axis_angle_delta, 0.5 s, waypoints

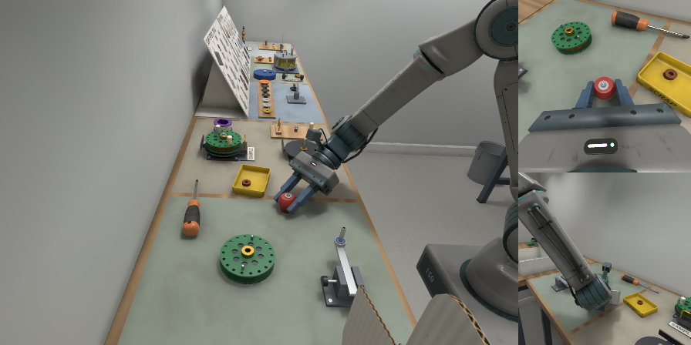R 521 -149 881, 66 48 -59, 58 -82 -1, 38. Camera 615 439 1348, -4 -83 -55, -100 1 6

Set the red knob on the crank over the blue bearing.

position: -1.1 1.0 2.8; rotation: -0.05 -0.22 0.97 2.2; gripper: 2.8
